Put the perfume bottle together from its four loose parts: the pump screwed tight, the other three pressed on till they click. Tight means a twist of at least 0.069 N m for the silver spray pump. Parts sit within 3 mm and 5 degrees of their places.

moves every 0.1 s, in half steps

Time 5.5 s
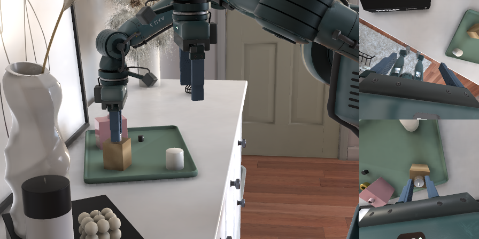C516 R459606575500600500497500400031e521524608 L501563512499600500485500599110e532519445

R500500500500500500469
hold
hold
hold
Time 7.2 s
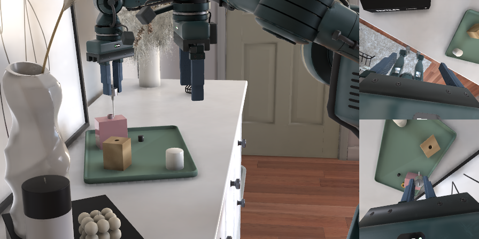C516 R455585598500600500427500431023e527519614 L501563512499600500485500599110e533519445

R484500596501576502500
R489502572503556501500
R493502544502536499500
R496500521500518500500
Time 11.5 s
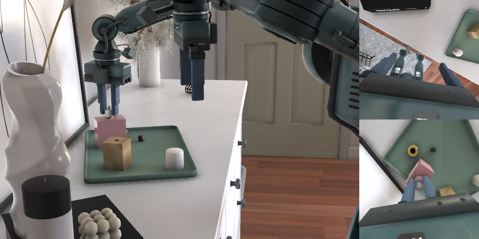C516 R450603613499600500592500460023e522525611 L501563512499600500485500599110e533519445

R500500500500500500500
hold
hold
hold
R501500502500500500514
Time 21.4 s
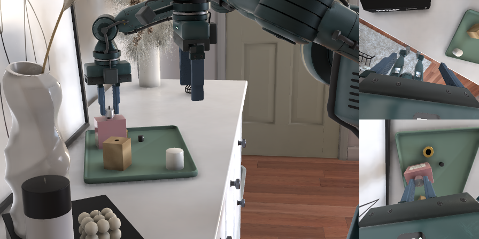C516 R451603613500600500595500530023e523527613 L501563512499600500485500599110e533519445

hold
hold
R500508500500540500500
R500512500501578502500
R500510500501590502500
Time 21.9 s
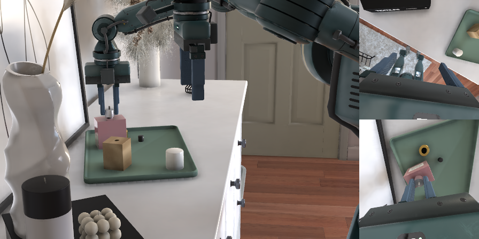C516 R451603613499600500600501501023e522526611 L501563512499600500485500599110e533519445

R500508500498586501500e500496496
R500506500498554501500
hold
R500506500500504500500
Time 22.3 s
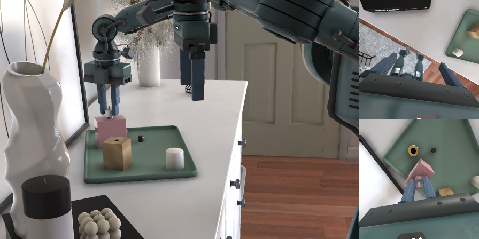C516 R451603613500600500592500462023e522525611 L501563512499600500485500599110e532519445

hold
R500500500500500500500
hold
hold
hold
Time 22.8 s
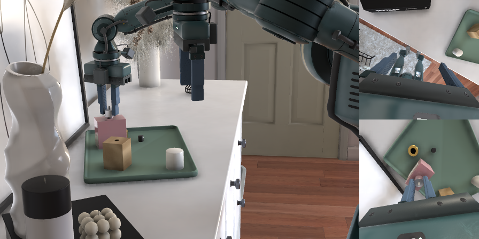C516 R451603613500600500592500461023e522525610 L501563512499600500485500599110e532519445

R500500500500500500514
hold
hold
hold
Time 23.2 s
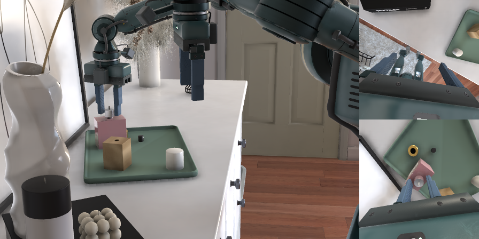C516 R451603613500600500592500461037e522525610 L501563512499600500485500599110e533519445

R498500501500498500500
R500502500500470500500
R502502499500432500500
R502500499500414500500
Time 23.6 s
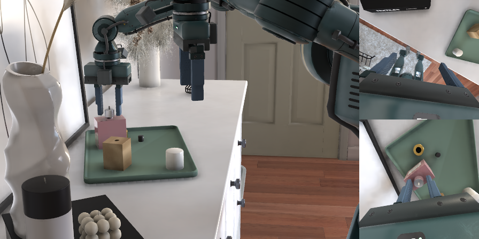C516 R451603613499600500600501494037e522525612 L501563512499600500485500599110e533519445

R500496500499412498463
R500498500499440498500
hold
R500500500500496500500
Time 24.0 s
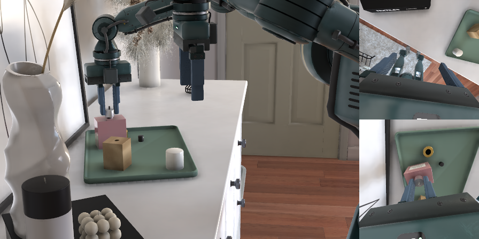C516 R451603613500600499596500529023e523527613 L501563512499600500485500599110e532519445

hold
hold
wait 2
R500506500501538502500
R500512500501578502500
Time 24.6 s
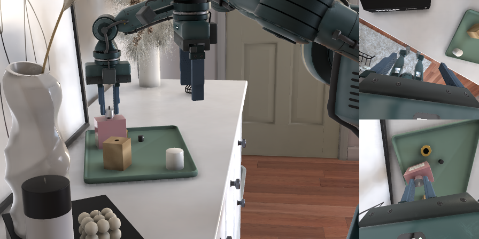C516 R451603613499600500600501510023e523526612 L501563512499600500485500599110e532519445

R500510500501590502500
R501508502500584500500e498498494
R501506502500554500500
R501506502500520500500
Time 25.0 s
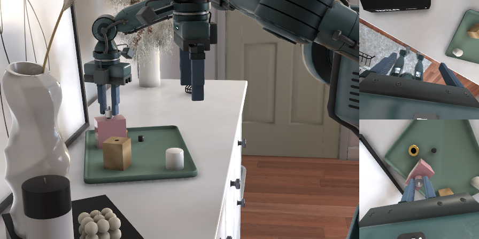C516 R451603613500600500593500462023e522525611 L501563512499600500485500599110e532519445

hold
R500506500500502500500
hold
hold
R500500500
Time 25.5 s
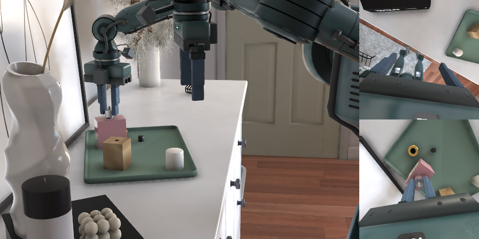C516 R451603613500600500592500461023e522525611 L501563512499600500485500599110e532519445

hold
hold
hold
R500500500500500500514
hold
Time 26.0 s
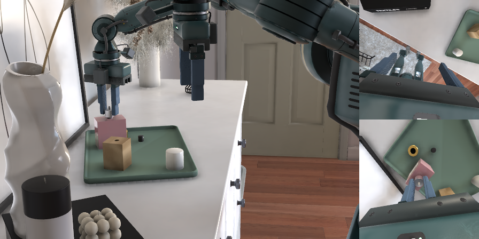C516 R451603613500600500592500461024e522525611 L501563512499600500485500599110e533519445

hold
hold
R498500501500498500500
R500502500500468500500
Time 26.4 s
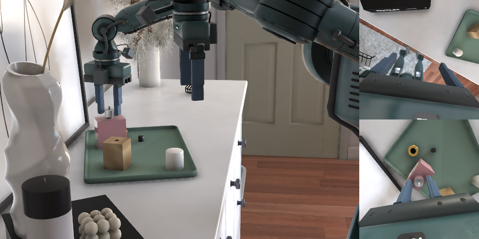C516 R450603613500600500592500461037e522525610 L501563512499600500485500599110e533519445

R502502499500430500500
R502500499499412498500
R500498500499412498463
R500498500500440500500
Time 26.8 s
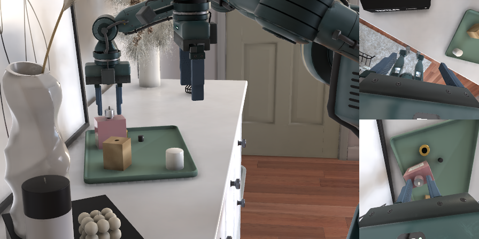C516 R451603613500600500598500520036e523526613 L501563512499600500485500599110e533519445

R500500500500476500500
hold
hold
hold
hold
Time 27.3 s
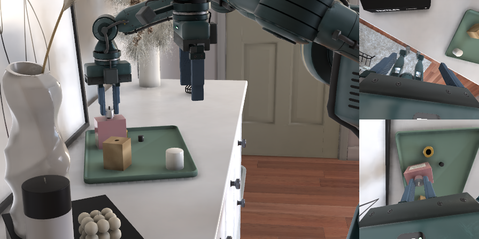C516 R451603613500600499595501530023e523527613 L501563512499600500485500599110e533519445

hold
R501508502500538500500
R501512502500576500500
R501510502501590502500
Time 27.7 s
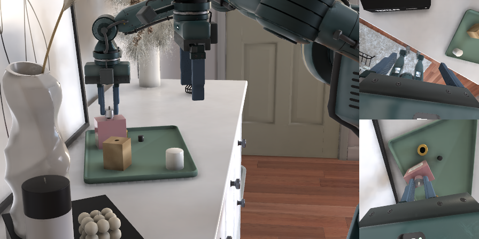C516 R451603613499600500600501494023e522526612 L501563512499600500485500599110e532519445

R501508502501586502500e499494494
R501506502500554500500
R501506502500520500500
hold
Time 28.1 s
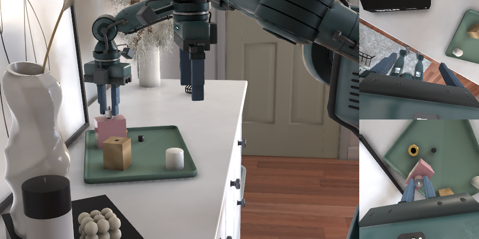C516 R451603613499600500593501463023e522525611 L501563512499600500485500599110e533519445

R501506502500502500500
hold
R500500500500500500500
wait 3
R500500500500500500514
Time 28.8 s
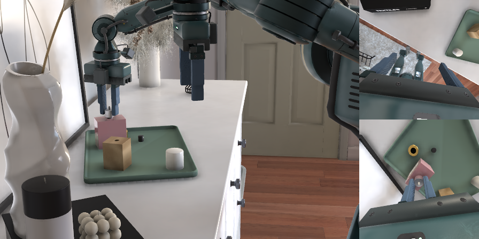C516 R451603613500600500593500462023e522525611 L501563512499600500485500599110e533519445

hold
hold
hold
R500500500500498500500
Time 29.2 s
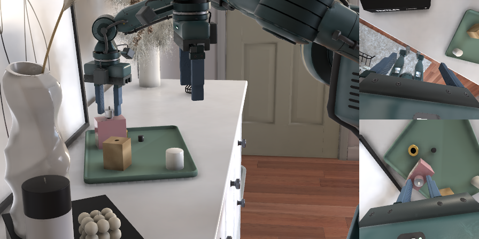C516 R451603613500600500593500462037e522525611 L501563512499600500485500599110e533519445

R500502500500470500500
R501504502500432500500
R501502502499414498500
R500498500501414497463
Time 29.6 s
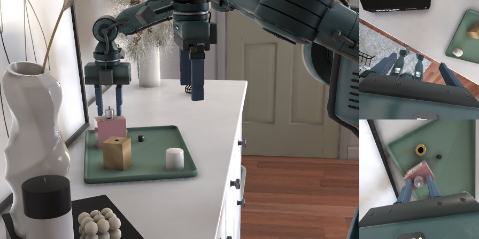C516 R451603614500600500600500503037e523526612 L501563512499600500485500599110e533519445

R500498500500440500500
R502500499500476500500
hold
hold
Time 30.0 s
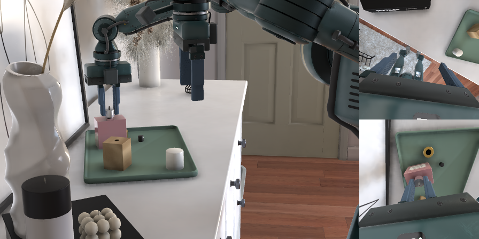C516 R451603613499600500595501530023e523527613 L501563512499600500485500599110e533519445

hold
hold
hold
R500506500500538500500
R500510500500576500500
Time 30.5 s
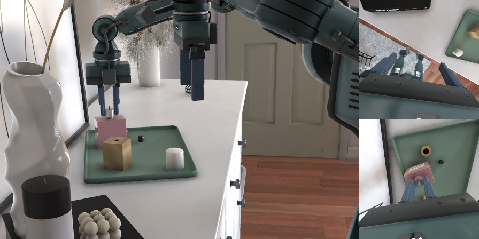C516 R451603613500600500599500510023e523526612 L501563512499600500485500599110e533519445

R500510500501590502500
R500506500499586503500e500494496
R500506500498554501500
R500506500500520500500
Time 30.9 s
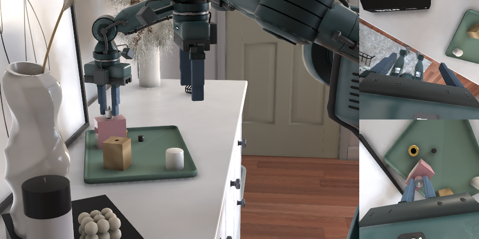C516 R451603614500600500593500462023e522525611 L501563512499600500485500599110e533519445

hold
hold
R500500500
hold
hold
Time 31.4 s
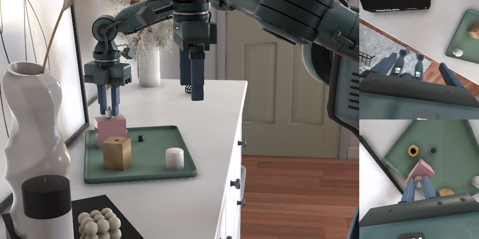C516 R451603613500600500592500462023e522525610 L501563512499600500485500599110e533519445

hold
R500500500500500500514
hold
hold
hold
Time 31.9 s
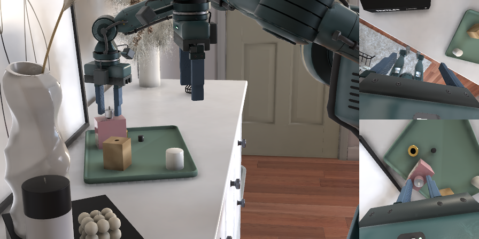C516 R451603613500600500592500462037e522525610 L501563512499600500485500599110e533519445

R498500501500498500500
R500502500500470500500
R502502499500432500500
R500498500500414500500
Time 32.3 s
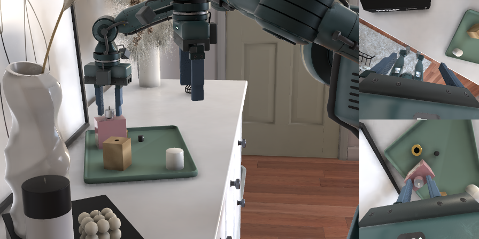C516 R451603613499600500599501486037e523526612 L501563512499600500485500599110e533519445

R500496500499412498463
R500498500499440498500
R500500500500476500500
hold
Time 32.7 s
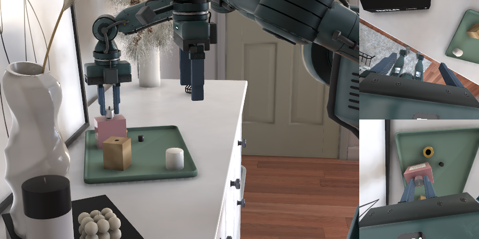C516 R451603613500600499595501530023e523527613 L501563512499600500485500599110e533519445

hold
hold
hold
hold
R500506500500540500500
